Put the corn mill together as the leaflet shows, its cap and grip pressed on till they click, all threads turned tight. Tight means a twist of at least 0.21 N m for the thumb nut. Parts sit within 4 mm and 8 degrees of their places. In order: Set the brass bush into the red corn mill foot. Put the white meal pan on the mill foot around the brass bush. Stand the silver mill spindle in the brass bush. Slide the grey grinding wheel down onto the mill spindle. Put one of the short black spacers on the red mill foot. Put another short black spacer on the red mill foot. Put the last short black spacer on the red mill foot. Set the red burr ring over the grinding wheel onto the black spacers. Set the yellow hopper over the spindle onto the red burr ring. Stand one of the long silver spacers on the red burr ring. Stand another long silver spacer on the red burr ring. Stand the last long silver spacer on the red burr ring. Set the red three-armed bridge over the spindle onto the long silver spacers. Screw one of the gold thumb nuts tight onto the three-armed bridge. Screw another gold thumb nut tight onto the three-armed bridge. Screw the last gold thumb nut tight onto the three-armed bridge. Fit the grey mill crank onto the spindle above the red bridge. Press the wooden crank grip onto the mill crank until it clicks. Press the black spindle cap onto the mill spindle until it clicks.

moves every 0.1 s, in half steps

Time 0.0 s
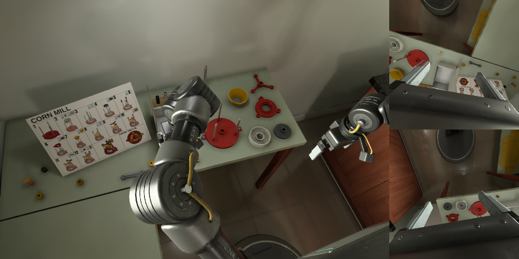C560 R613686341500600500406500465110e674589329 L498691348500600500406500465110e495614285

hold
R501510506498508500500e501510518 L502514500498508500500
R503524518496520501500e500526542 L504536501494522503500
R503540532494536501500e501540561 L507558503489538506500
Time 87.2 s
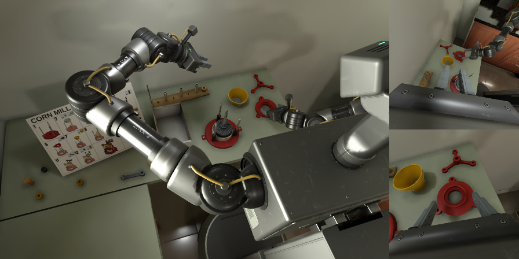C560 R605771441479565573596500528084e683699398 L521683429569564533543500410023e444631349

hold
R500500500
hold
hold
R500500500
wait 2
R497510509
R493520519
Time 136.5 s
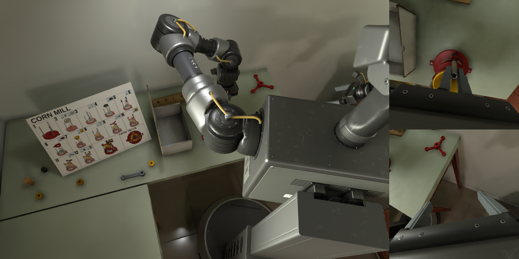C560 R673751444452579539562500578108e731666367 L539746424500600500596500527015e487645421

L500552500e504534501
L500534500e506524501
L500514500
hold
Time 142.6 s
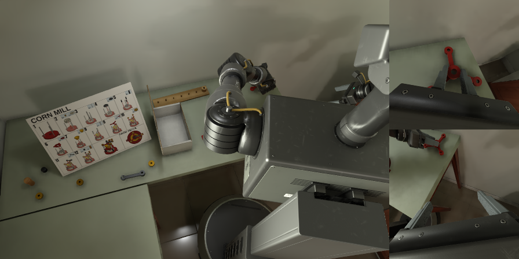C560 R673751444452579538562500578108e731666367 L601773486517571568597500475029e544680421

L500392474500506500500
L501396467500506500500
L500410460500506500500e461434522
L501422453500508500500e468440517
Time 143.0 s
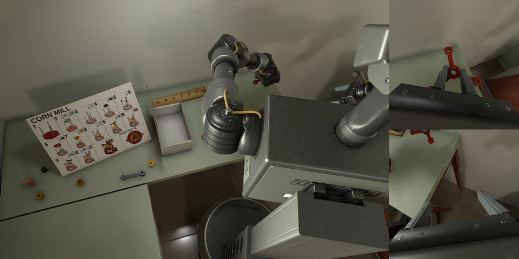C560 R673751444452579538562500578108e731666367 L601754480520571568596500472029e534666427

L501426453500510500500
L499424454500510500500
L499424452500508500500
L501424451500508500500
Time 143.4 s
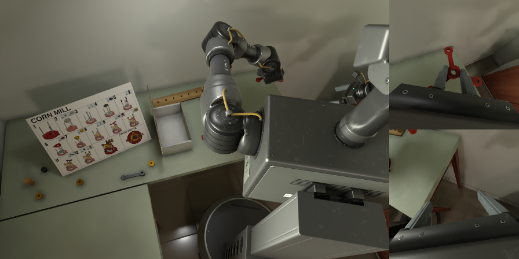C560 R673751444452579538562500578108e731666367 L600740471524571566594500466029e528656429

L501422453500508500500
L502408461500508500500e488436504
L501396467502506500500e494426503
L501398478e500426498
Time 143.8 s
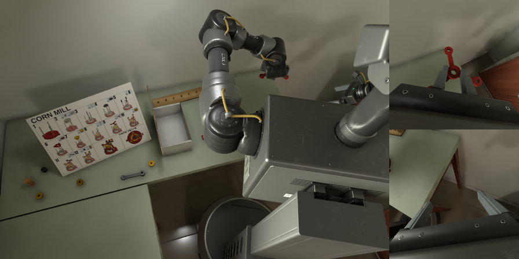C560 R673751444452579538562500578108e731666367 L600724463528571565592500461029e526645430

L499414482500502500500e497436496
L501448492
L499476496
hold
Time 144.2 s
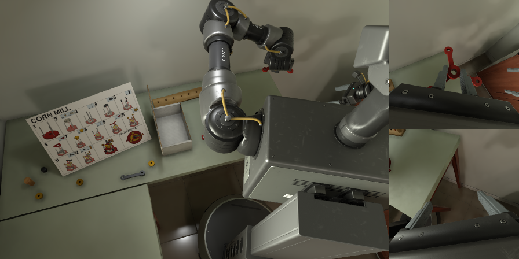C560 R673751444452579539562500578108e731666367 L600713461528571565592500460029e526636430

hold
hold
B499500497
B495500489
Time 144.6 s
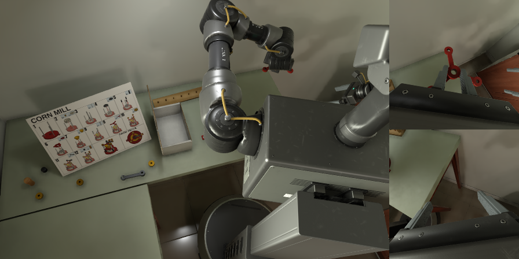C560 R673751444452579539563500578108e731666367 L601713461528571565592500460029e526636430

B489500477
R503498495 B484501464
L505494493 B479501453
B474501443
